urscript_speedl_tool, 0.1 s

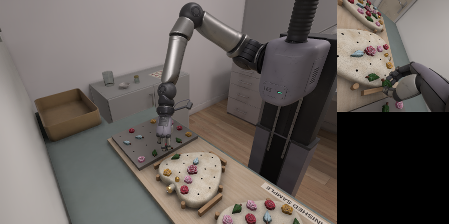R -25 472 557, 0 100 0, -19 0 -98, 12, tips 13 27 104, 20 52 105, 5 51 105, -8 36 48. Base. Camera 569, -2 51 86, 100 5 0

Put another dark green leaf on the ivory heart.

speedl(in_tool([0.094, 0.156, 0.002, 0.00, 0.01, -0.66]), a=5)
rq_move(253)
set_thumb([0.000, -0.008, 0.009])
set_index([0.000, 0.000, 0.000])
set_middle([0.000, 0.000, 0.000])
set_ring([0.000, 0.000, 0.000])
set_base([0.000, 0.000, 0.00])
